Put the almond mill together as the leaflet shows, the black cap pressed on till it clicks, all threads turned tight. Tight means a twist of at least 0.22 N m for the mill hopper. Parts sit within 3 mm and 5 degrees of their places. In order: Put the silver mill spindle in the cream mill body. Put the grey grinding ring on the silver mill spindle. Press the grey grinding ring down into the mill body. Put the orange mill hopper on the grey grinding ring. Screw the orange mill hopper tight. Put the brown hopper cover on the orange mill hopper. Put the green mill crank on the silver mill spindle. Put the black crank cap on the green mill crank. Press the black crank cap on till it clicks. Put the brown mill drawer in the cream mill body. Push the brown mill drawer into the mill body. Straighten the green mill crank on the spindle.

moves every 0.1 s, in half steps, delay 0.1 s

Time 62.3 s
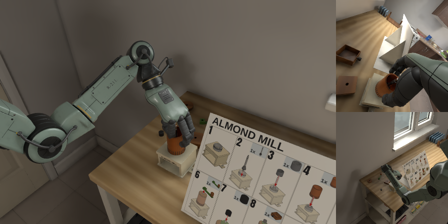C538 R497644408500600499561499421067t519513649i531599650m508599650r487548579e415608371

R500452500500488500500t501500500
R501436504500476500500
R501430513500466500500
R504436529500464500500
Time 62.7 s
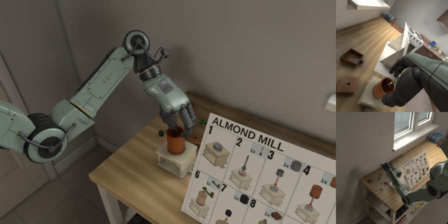C538 R497633409500600500572499430066t519513649i531599650m508599650r487548579e415608371

R508450547500464500500
R510474561500462500500
R511496571500462500500
R511508574500462500500
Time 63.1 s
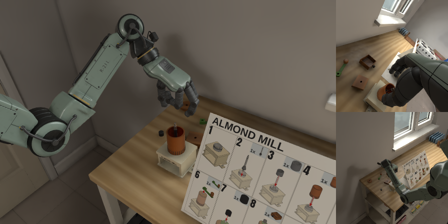C538 R498624420500600499588499453066t519513649i531599650m508599650r487548579e416606374

R509516573501462501500
R511520571503462500500
R511520571501462499500i499501500
R511522571501464499500
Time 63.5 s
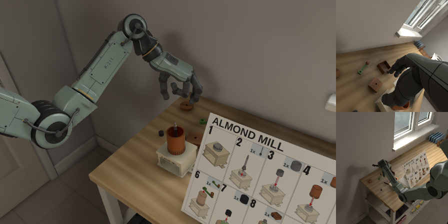C538 R501627436500600499598500481066t519513649i531599650m508599650r487548579e417604378

R511522571503464500500
R512520573503462500500
R511522571503462500500
R509522573503462500500
